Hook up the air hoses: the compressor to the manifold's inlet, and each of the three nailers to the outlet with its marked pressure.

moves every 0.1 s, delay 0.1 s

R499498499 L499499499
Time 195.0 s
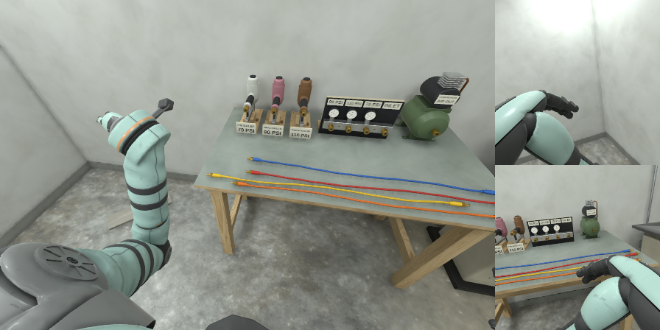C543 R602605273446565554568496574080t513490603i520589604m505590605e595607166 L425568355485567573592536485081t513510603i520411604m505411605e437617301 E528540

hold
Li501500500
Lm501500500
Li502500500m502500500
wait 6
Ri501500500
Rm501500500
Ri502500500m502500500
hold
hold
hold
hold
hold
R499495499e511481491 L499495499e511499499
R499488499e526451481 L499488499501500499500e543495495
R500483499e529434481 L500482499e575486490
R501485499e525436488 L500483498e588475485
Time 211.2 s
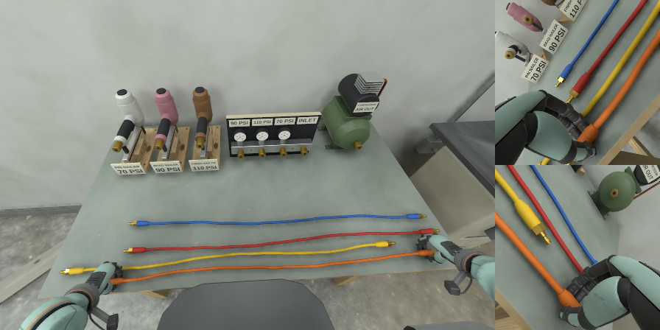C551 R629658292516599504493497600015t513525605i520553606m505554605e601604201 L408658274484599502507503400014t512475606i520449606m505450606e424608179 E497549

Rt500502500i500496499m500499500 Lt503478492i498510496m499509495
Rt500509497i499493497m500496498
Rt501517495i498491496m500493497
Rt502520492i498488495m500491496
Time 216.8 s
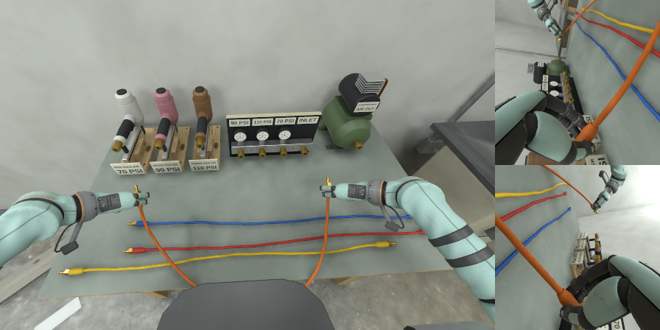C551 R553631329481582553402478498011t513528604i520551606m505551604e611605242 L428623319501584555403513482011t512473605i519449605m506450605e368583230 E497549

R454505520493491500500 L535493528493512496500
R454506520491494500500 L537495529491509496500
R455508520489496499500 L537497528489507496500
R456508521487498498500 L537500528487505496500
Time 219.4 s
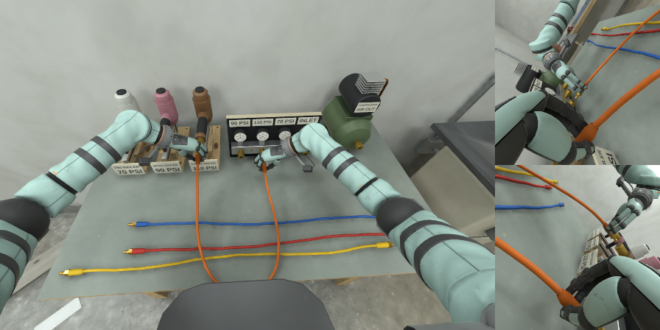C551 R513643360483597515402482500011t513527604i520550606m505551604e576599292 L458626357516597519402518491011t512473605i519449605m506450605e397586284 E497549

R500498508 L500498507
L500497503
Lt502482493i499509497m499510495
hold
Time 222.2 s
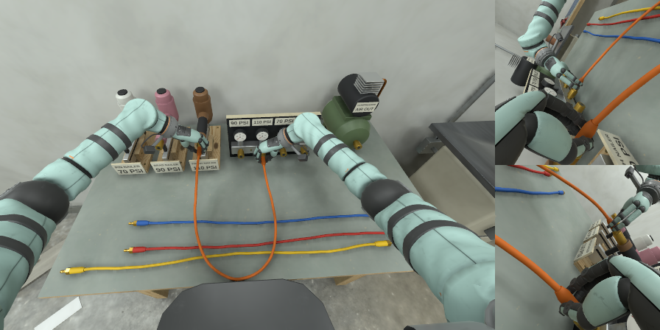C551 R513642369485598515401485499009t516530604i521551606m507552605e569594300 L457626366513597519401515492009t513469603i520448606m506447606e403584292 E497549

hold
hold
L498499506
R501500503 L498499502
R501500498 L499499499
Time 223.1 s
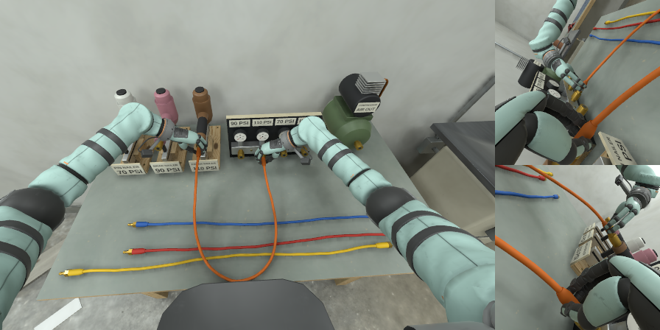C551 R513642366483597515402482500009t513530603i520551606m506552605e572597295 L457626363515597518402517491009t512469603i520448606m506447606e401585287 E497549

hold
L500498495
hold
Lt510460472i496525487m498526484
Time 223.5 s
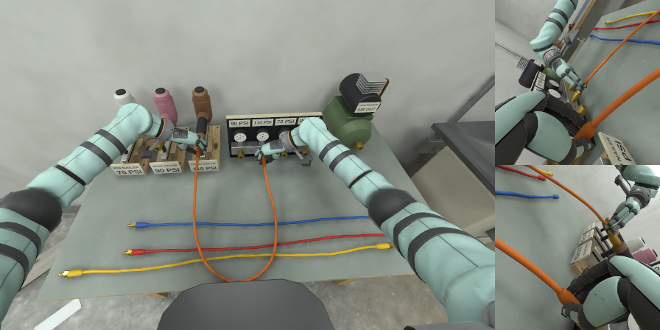C551 R513642365483597516402482500009t512530603i520551606m506552605e573597294 L457626362515597519402517491009t511469603i519448606m506447606e400585286 E497549

hold
hold
R501500496t504524489i498486494m499488494 L499498496t505477489i498514495m499514493
R501500497t501500500i500499500m500499500 L499498497t499500500i499500500m501500500
Rt500499500i500501500m500501500 Lt500501500i499499500m501499500
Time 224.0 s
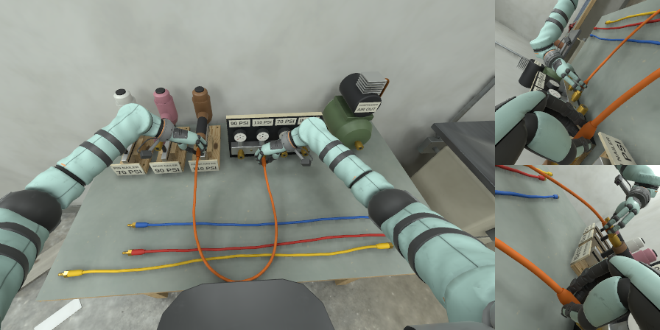C551 R513642365482597516402482501010t513529604i520552606m506553605e573597294 L457626362516597519402517491011t511470603i521447606m505446607e400585286 E497549

R501498497t500498500i499501500m500501500 L499496496t500502500i499499500m501499500
R503489494500500500500i499502500m500501500 L498488493501500500500i500499499m500499499
R507480490502501500500t500498499i500502499m500502499 L494480489502498500500t500502499i500499499m500499499
R516478481506506501500t500492500i500507499m500506499 L487478479506494499500t501508500i500494499m500495499
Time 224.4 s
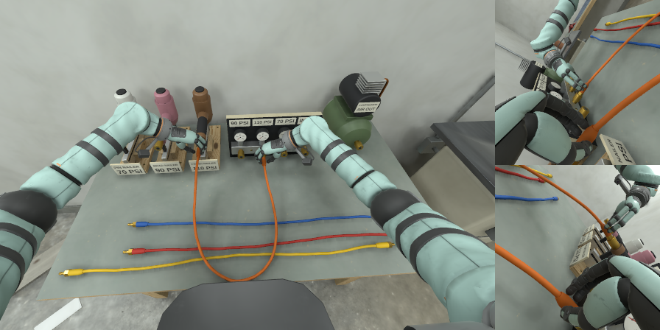C551 R515638363483597517402482501015t512527604i520554606m506555605e577597293 L455622360515597520402517490014t511471603i520445606m506444606e396584285 E497549

R522479474510510502500t500493501i500506499m500505500 L481479471510490499500t501508501i500496500m500496500
R524484471512511503500i500504500m499502500 L479484468512488499500m500498500
R524491472513511504500 L480491469513487498500t501503501
R523495474513512503500i500499500 L480495471513487498500t501502501
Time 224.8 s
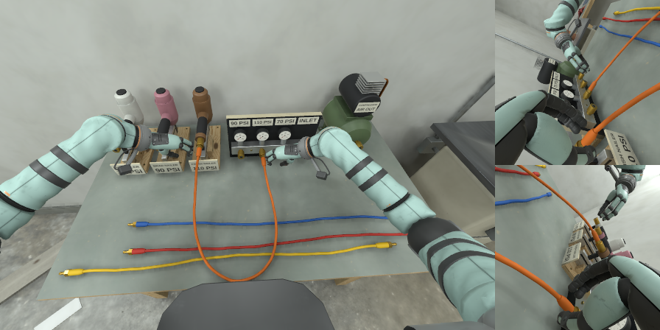C551 R525632353484592536404477514026t512520604i520559606m505559605e594604276 L446615348511591540405522476026t512479604i520441606m506441606e380585266 E497549

R523496476513512503500 L480496473512487498500
R524496476512512503500e511517449 L479497473512487498500
R526496475512513502500 L477498471512487499500m500501499e491512448
R530496475510515500500 L473501470510485501500e498516446
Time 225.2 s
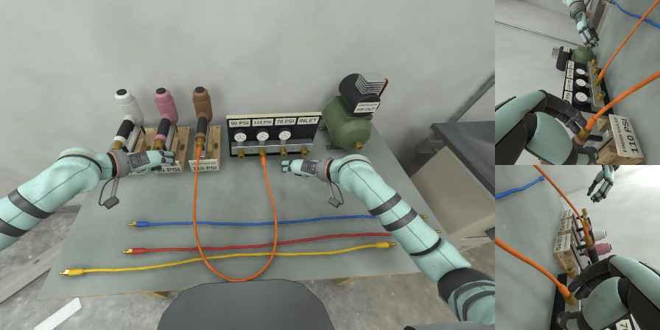C551 R536630343489582556408470527026t512520604i520559605m505559605e600611253 L436614337504582557412530463027t512480605i520441606m506441606e373588244 E497549

R534498475507516499500 L469505471507483502500e504518446
R537499477504517498500 L465509473503482502500e509517449
R539501479502518497500 L462513475500482503500e513516452
R539501481500518496500 L461515476499481504500e516515455
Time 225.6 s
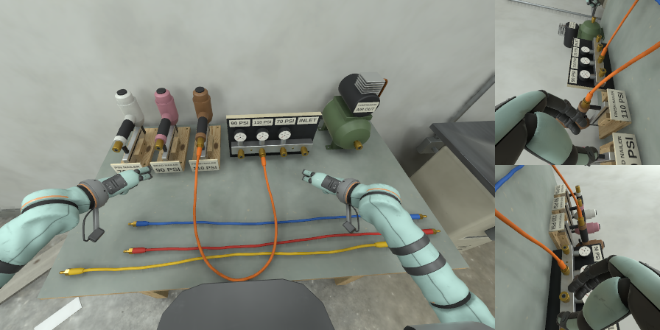C551 R552629334506578562417470547026t512520604i520558605m505559605e599615233 L421617325486578561424531443026t512480605i520441606m506442605e376595222 E497549

R539501482499518496500 L461516476498481504500e518514458
R540502482498519496500 L461516476498481504500
R540502481498519496500 L460517476498481504500
R539502481499518496500 L461517475497481504500
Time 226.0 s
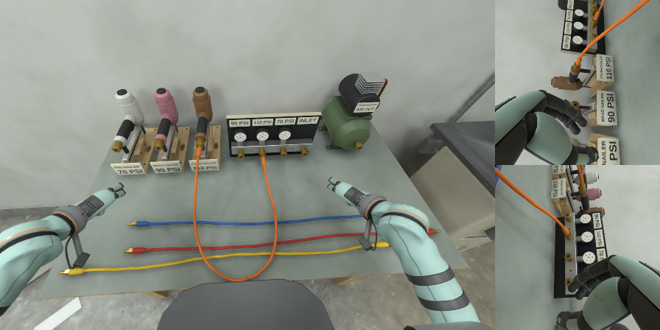C551 R570630325527578556431475568026t512520604i520558605m505559605e594616218 L403624314466578553441526424026t512480605i520441606m506442605e384599204 E497549

R538503481498518497500e478504474 L464517474497481503500
R534507479497519498500e474505476 L469518473497481501500
R529510477497519500500e473504477 L474519470496481500500
R524514476496518502500e470503479 L480519468496481498500
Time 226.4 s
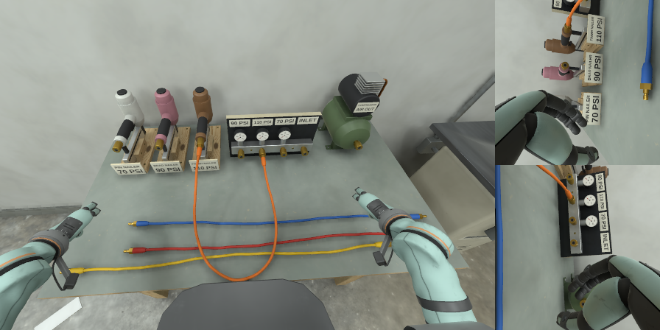C551 R585633315542579544452479585026t512520604i520558605m505559605e584617207 L388632302452579538464521409026t512480605i520441606m506442605e395603192 E497549

R521517474495517503500e468502481 L485520467496481496500
R517518473495517504500e472500482 L488520466495482494500
R514519474495517505500e484496483 L490519467495483494500
R512516478495514505500e494494485 L492516472496485495500
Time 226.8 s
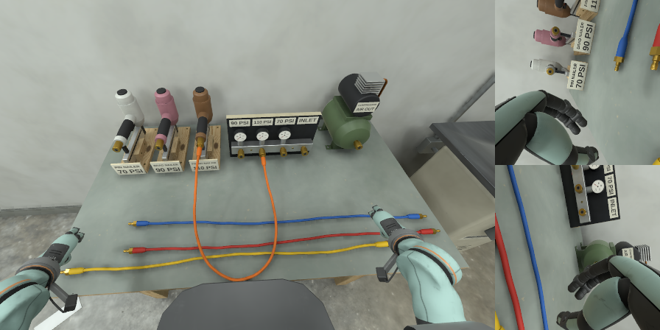C551 R593641303546585526477483596026t512520604i520558605m505559605e574616198 L382641286450585519491517402026t512480605i520441606m506442605e410606183 E497549

R510513483496511504500e498494489 L493512478497488497500
R507509488497508502500e500495492 L496509485498492498500
R505506492498506501500e501497494 L497506490498494498500
R502503496 L498503495
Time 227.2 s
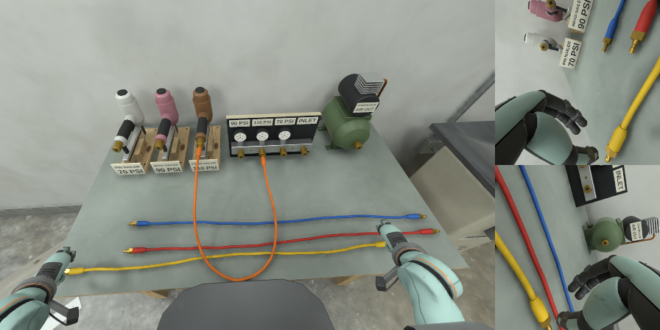C551 R597646297545588517490486599026t512520604i520558605m505559605e574614195 L380645278452587510506514401026t512480605i520441606m506442605e417607180 E497549

hold
hold
hold
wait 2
R501499503 L500499502
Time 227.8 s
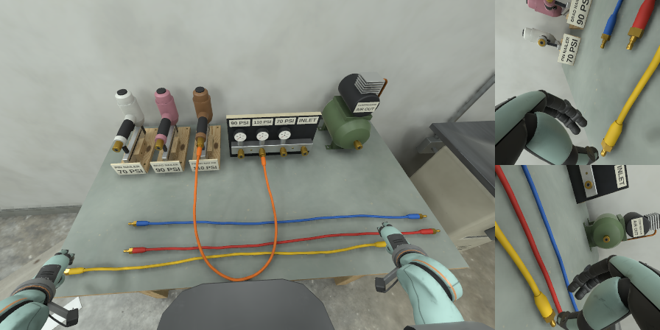C551 R597646296545588516491486599026t512520604i520558605m505559605e574614194 L380646278452587509506514401026t512480605i520441606m506442605e418607180 E497549

L500499503
hold
hold
hold
R500502501499500503500 L500501501499500497500
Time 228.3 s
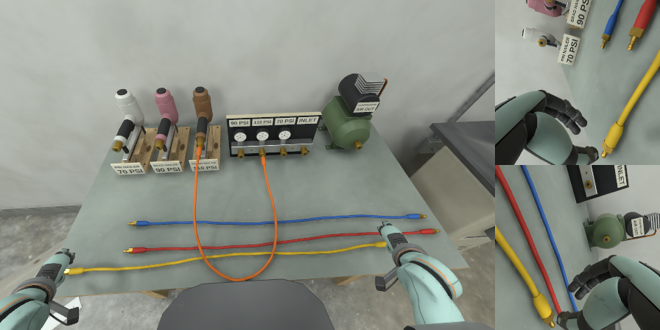C551 R597646297545588516491486599026t512520604i520558605m505559605e574614195 L380646278452587509506514401026t512480605i520441606m506442605e417608181 E497549

R501504502497500507500 L500504501498500493500
R503507503496499510500 L499507502498500490500
R503509503495499512500 L498509504497500487500
R504510503494499513500 L499510504496501485500
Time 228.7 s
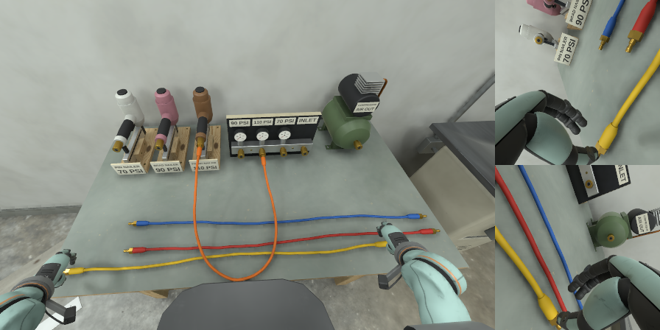C551 R597649297535593513492490599026t512520604i520558605m505559605e581614197 L380649279463593507508510401026t512480605i520441606m506442605e410606182 E497549

R504510504494499513500 L499510504496501486500
R504510504495500511500 L498511503497500489500
R503512502496500508500 L498512502498500492500
R503512501498500505500 L498512501499500495500
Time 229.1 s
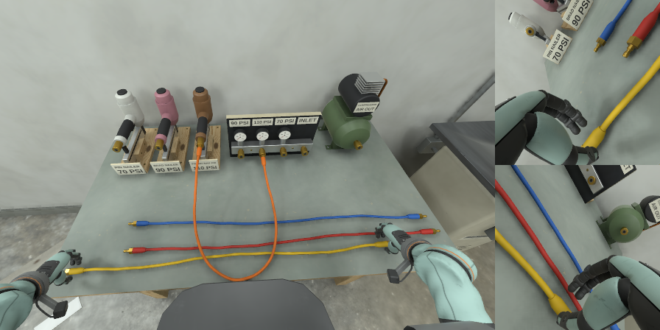C551 R598654298518598505492497600026t512520604i520558605m505559605e589612201 L380654280481598502508503400026t512480605i520441606m506442605e402603185 E497549

R502511501 L498510501
R500506501 L499506501
L500501500
Rt501500500
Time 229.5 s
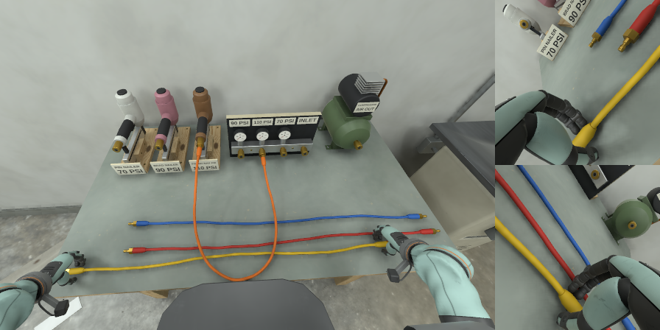C551 R599658298515599504492497600026t512520604i520558605m505559605e589613202 L379658280484599501508503400026t512480605i520441605m506442605e402604186 E497549

Ri501500500
Rt501503500i501497500m500498500 Lt500497500i500504500m500502501
Rt501505500i500495500m500496500 Lt500495500i500506500m500504500
R500501501m500496500 Lm500505500
Rt500505500i500494500m500495500 Lt500495500i500507500m500506500
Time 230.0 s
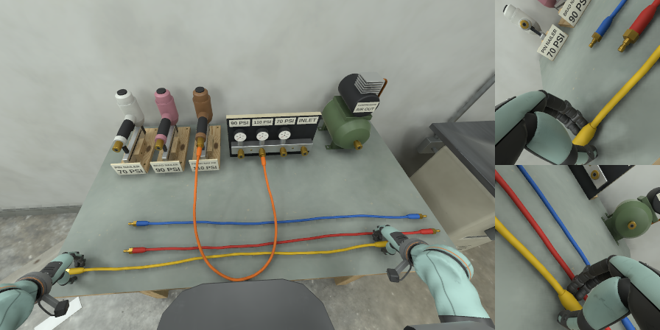C551 R599658299515599504492497600019t513523604i520556606m505555605e589613202 L379658280484599502508503400020t512476605i520443606m506445605e402604186 E497549

Rt500504500i500494500m500495500 L500501500t500495500i500507499m500505500
R501501499t500504500i500493499 Lt500495500i500508499m500505500
Rt500499500i500492499m501500500 Lt500500499i500508499m500501500
Rt500499500i500492499m500501500 Lt500498499i500502499m500502499
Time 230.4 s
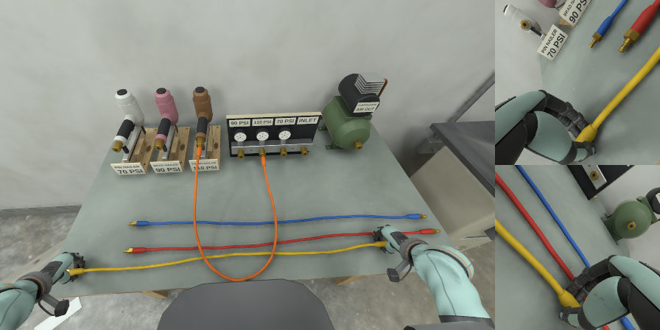C551 R599658299514599504492497600014t513526605i520552606m505552605e589612202 L379658280484599502508503400014t512474605i520448606m506448606e402604186 E497549

Rt500505499i499497499m500497499 Lt501490497i499504498m499505498
Rt501514496i498495498m499494498 Lt502482495i499507498m499508497
Rt502521493i498492497m499491497 Lt502478493i498510497m499509496
Rt502520492i498491496m500492496 Lt502480493m499510496
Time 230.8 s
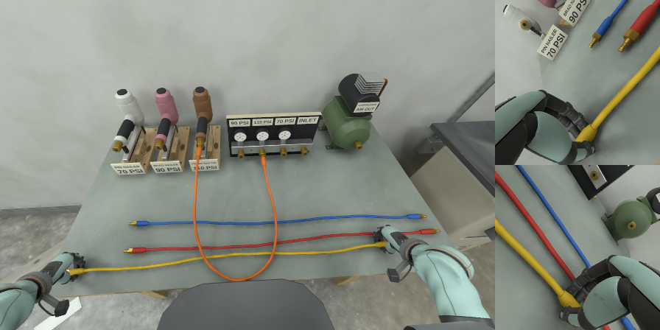C551 R599658299514599504492497600011t513527604i520551606m505551605e589612202 L379658280484599502508503400011t513472604i520448606m505449606e402604186 E497549

Rt502519493i498490496m500491496
Li498511496m500510495
hold
hold
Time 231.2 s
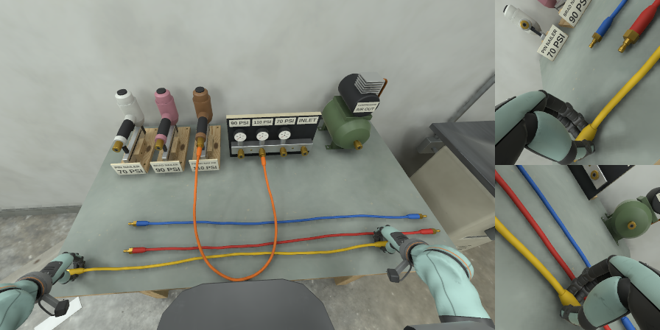C551 R599658298514599504492497600011t513528604i520551605m506551605e589612202 L379658280484599502508503400011t513472605i520449606m506449605e402604186 E497549

hold
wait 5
R500499500 L499500500
R500494501 L500495500
R500488502500498499500 L500488501500501501500
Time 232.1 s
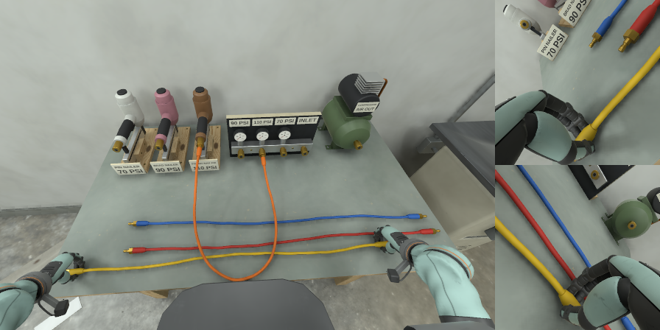C551 R599657298515599504492497600011t513528604i520551605m506551605e589612202 L379657280484599501508503400011t512472605i520449606m506449605e401603186 E497549

R498479504500495497500 L501478504500505503500
R497473506501492496500 L502473506500508504500e486489500
R497474506501492496500e513494505 L502475506500509504500e486490501
R498480505500493496500e511495505 L502479506500508504500
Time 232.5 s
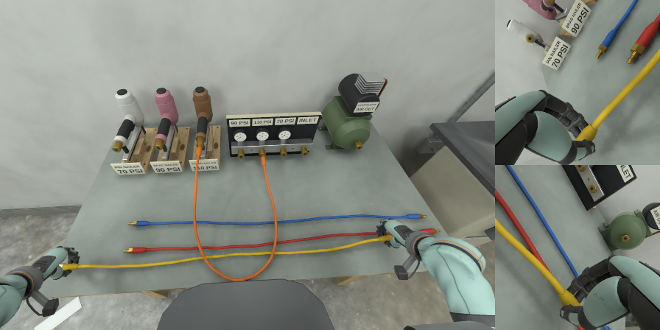C551 R598647300519598507482497598011t513528604i520551605m506551605e594610203 L380647282479598503498503400011t513472605i520449606m506449605e396599186 E497549

R499489503500495498500e507497503 L501488504
R500496502e503499501
R501499501500500500500e501500500
R501499500
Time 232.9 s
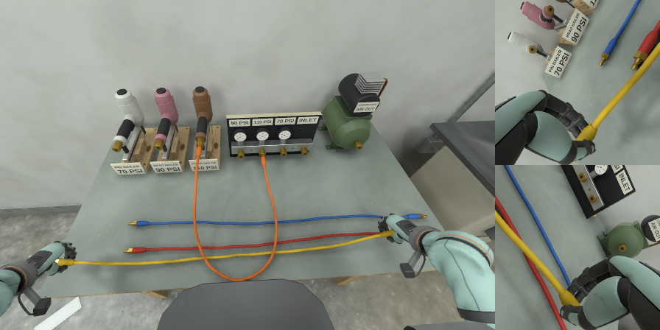C551 R597644301521597508478497597011t513528604i520551605m506551605e596609204 L380644283478597504495503400011t513472605i520449606m506449605e395598186 E497549

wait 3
R501499500 L500499500
hold
hold
R500499500
hold
R498498501500498499500 L499498501500502501500
R493497501500495498500 L498497503500505502500
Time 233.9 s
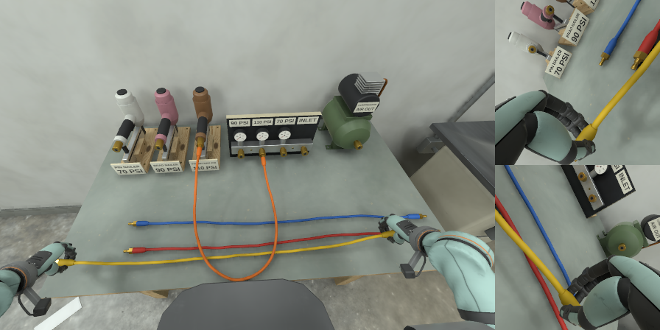C551 R597644301521597508478497597011t513528604i520551605m506551605e597609203 L380644283478597504494503400011t513472605i520449606m506449605e394598186 E497549

R488495501501491496500t500518493i499490497m499491496 L497495505500509503500
R483493502502486495500 L495493508500513505500
R479492503502484495500 L494493509500515506500
R478492503502484494500 L495493509501516505500
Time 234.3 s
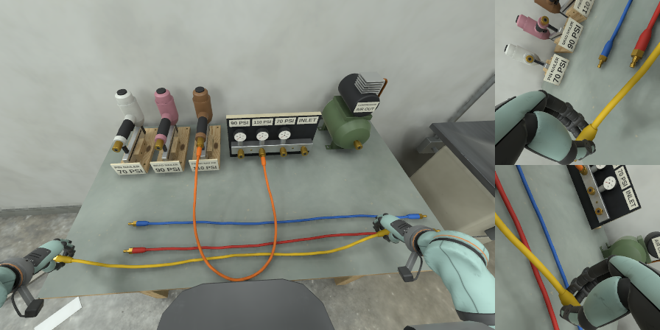C551 R592642302526596514462497592011t512528604i520551606m505551605e599607204 L378642285472596508478502402011t513473605i520449606m506449605e387592188 E497549

R478491503502484495500 L496492508502516505500
R478490503503483496500 L497492508502516505500
R478490504505483498500 L499491508503516504500
R477490505506484499500e507496504 L502490508504516503500
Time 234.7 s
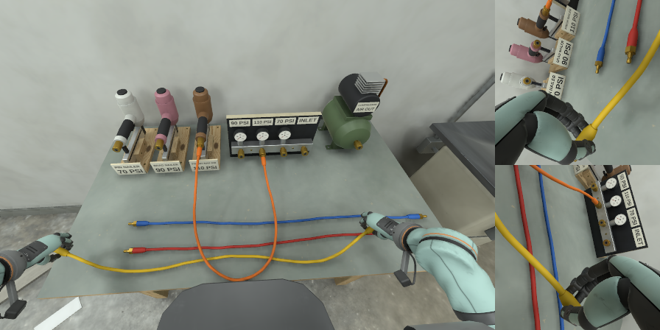C551 R582638303528593525439497580011t512528604i520551606m505551605e604605206 L376639289468593518455502411011t513473605i520449606m506449605e379583191 E497549

R478489505507484500500e506496505 L504490507505515501500e489484505
R478489506507484501500 L505490507507515500500
R477489506507484502500 L506489507507515500500t500481493i499510497
R478489506508484502500 L507489507507515501500
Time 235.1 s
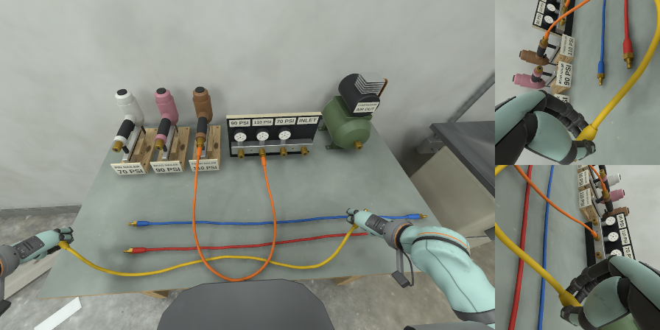C551 R571634306521589541422490562011t512528604i520551605m505551605e608603209 L378635293473590534435509424011t513473605i520449606m506449605e375576193 E497549

R477489506507484501500 L507489508507515501500
R475489507506484502500 L507489508507515500500
R471489509506483502500e508500523 L509489509507516499500
R465490511505483502500 L512489511506516499500
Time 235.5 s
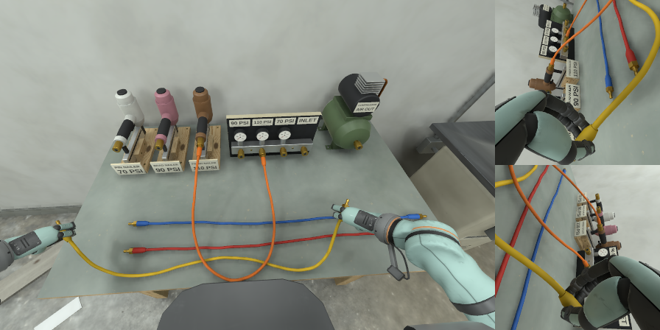C551 R560629309507584553410483539011t511527604i520550605m505551605e612601216 L381631297482586548420515443011t512473605i521449606m506449605e375579195 E497549

R461490514503483502500 L515489513505516499500
R457490516501483502500t504519493i499492497 L519489516504517499500
R455491516500484503500e493510550 L522490518503517499500
R455492517500484503500e487511550 L525489520501516498500
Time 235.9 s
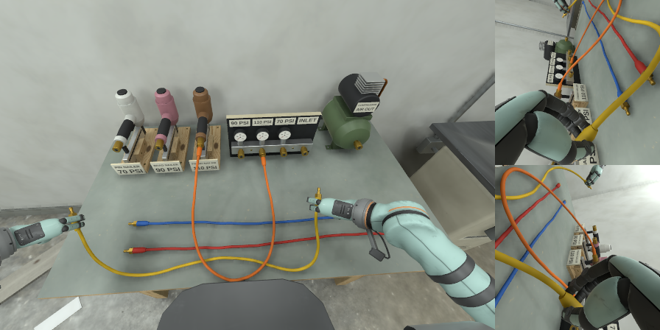C551 R541625316491582557403480514010t510527604i521550605m505552605e611605236 L389626303497582557408520466011t512473605i521449606m506449605e374583203 E497549

R455495519499485503500e483509552 L528489522500516498500
R456499521496487503500e479507551 L530490526498516498500t503481492m498509496
R458505523493489504500e474506549 L532491530495514498500
R460511526490492505500 L532493533492511498500
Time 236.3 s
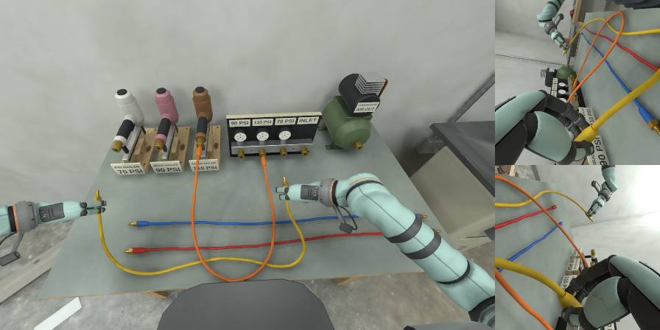C551 R520625324476583550403476494010t510527604i521549605m505552605e602608259 L403623314513583555403522489011t511473604i521450606m506449605e369583221 E497549

R463516528489494505500t506519493m500489495 L531496536489508499500
R466519529488496505500 L530498538487505500500
R468520530487497504500 L529500539486503501500
R470520533486498503500 L526502540485502501500
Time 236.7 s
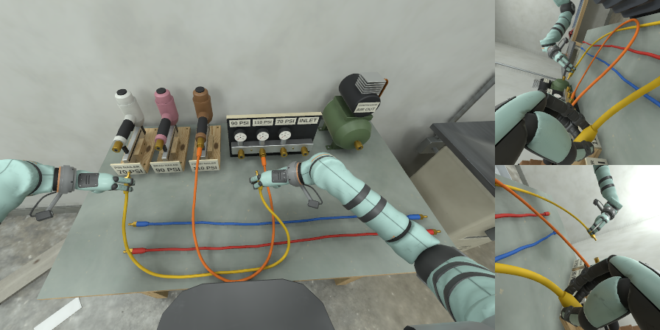C551 R504633336466588532406468490011t512527604i521550605m506552605e587609276 L416622330519591537403522496011t511473604i521450606m505449605e371583248 E497549

R476518532488499502500 L520503539487502502500
R484513528491499500500 L513503533491501502500
R492509523494500499500 L507502524494500502500
R497505517496501499500 L503502517496499502500
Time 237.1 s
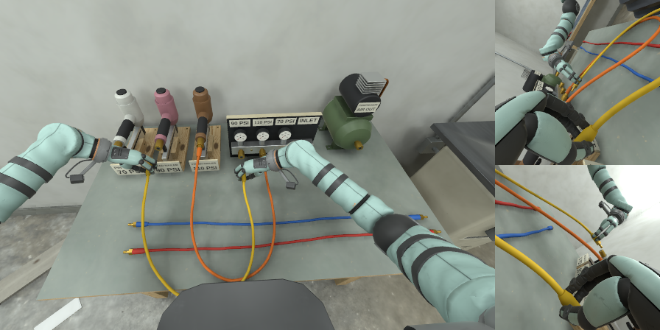C551 R494641349464592516407465492011t513527604i521550605m506551605e573604288 L424625345518596520402519495011t511473604i521450606m505449605e380583268 E497549

R499501510498501499500 L501501510498499501500
hold
R501499500
hold
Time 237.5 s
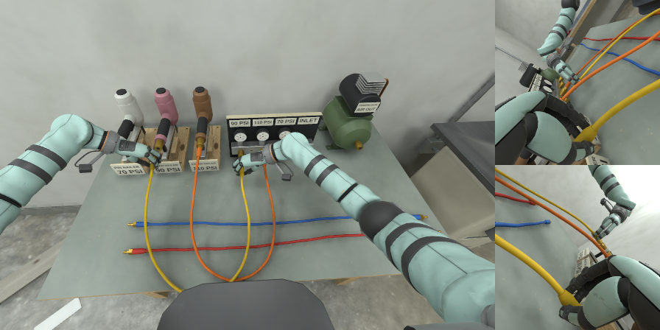C551 R493642353465593513406465494011t514527604i521550605m506551605e570603291 L424626349517597517402518494011t511473604i521450606m505449605e383583271 E497549

hold
Lt504481493i498510496
L502498499
R501498498 L502497498
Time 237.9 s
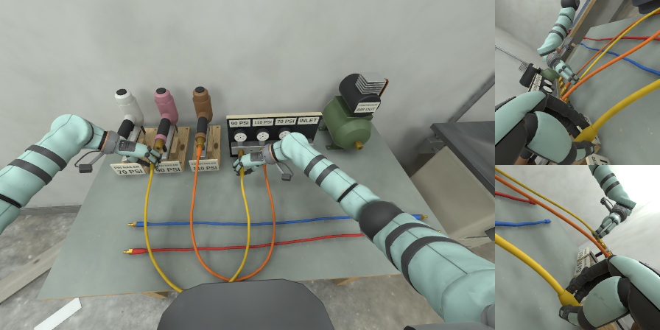C551 R493642354465593514406466494011t514527604i521550605m506551605e570603291 L424626349516597517402518493011t512473604i521450606m505449605e383583271 E497549

L502497498
hold
hold
R501499504 L501499505498499500500
R501499510 L500499511497497500500
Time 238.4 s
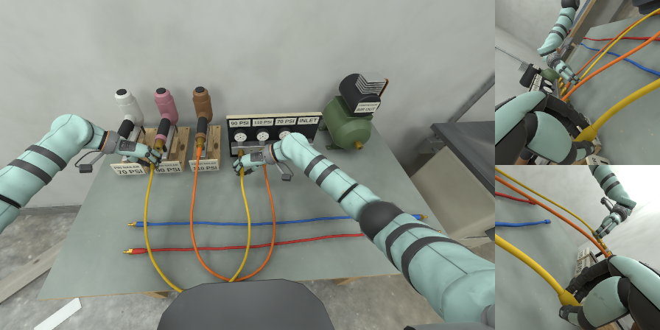C551 R494642354465593514406466494011t514527604i521550605m506551605e569603291 L424626349516597517402518493011t512473604i521450605m505449605e383583273 E497549

R501499513 L500498514498497501500
R501499513499501499500 L500498514499498501500
R501498511 L500498511
R500498507 L500498507
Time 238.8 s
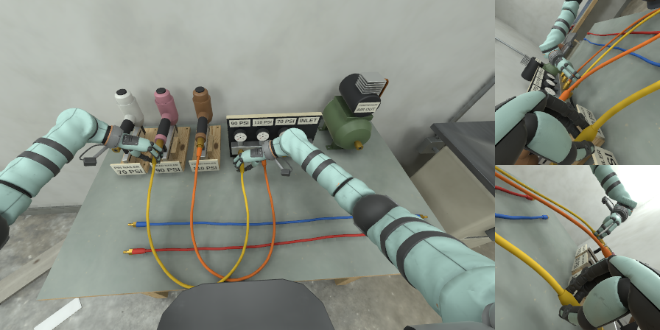C551 R494643359466593513406466495011t514527604i521550605m506551605e565599295 L423626355516598514402517489011t512473604i521450605m505449605e387581278 E497549

R500497503501500500500 L501498503500500500500
hold
hold
hold
